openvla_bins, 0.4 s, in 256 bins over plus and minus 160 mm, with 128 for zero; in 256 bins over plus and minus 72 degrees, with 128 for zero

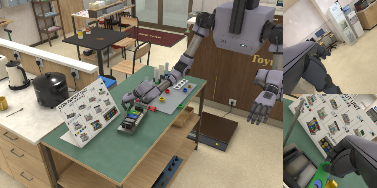R -92 101 1712, -5 78 63, -98 -15 11, 4, tips 14 38 125, 21 57 125, 5 57 125, -12 43 56, -28 40 51. L 535 113 1197, -22 93 31, 59 -12 79, 96, tips 15 12 123, 26 -105 124, 5 -106 125, -16 -106 122, -40 -102 103. Base. Camera 1116, -3 -84 -53

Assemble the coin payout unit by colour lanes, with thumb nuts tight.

116 150 138 129 138 136 0 128 128 128 128 128 128 128 128 128 128 128 128 128 128 128 128 128 128 128 128 128 255 128 128 128 128 128 128 128 128 128 128 128 128 128 128 128 128 128 128
